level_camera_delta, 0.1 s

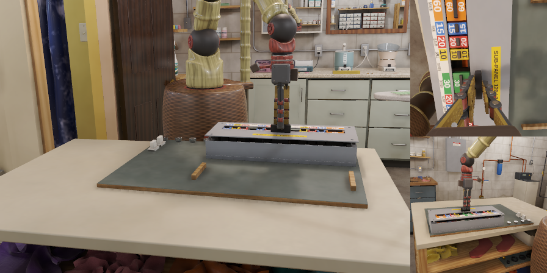R 224 290 1277, 0 100 0, -26 0 -97, 14. Camera 410, -1 25 97, 100 3 0

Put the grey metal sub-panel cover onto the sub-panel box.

R499508501500500500494
